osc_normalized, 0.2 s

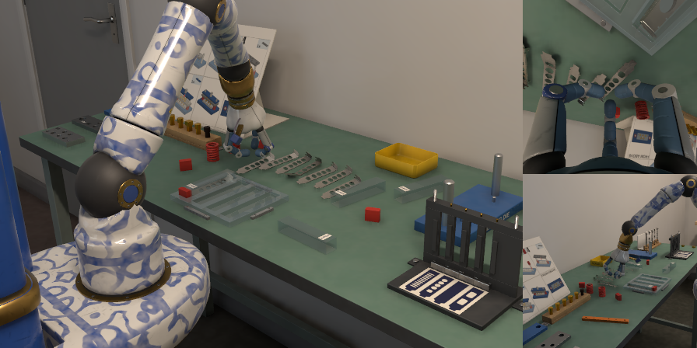R 571 240 46, 30 15 -94, -9 99 13, 17, tips 0 -17 133, 14 8 133, -14 8 133. Base. Camera -448 -943 663, 61 69 -40, 74 -67 -4

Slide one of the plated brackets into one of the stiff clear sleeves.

[0.006, 0.037, -0.042, -0.029, 0.098, -0.001, 0.76, 0.000, 0.000, 0.000, 0.000, 0.000, 0.000, 0.000, 0.000, 0.000, 0.000, 0.000, 0.000]
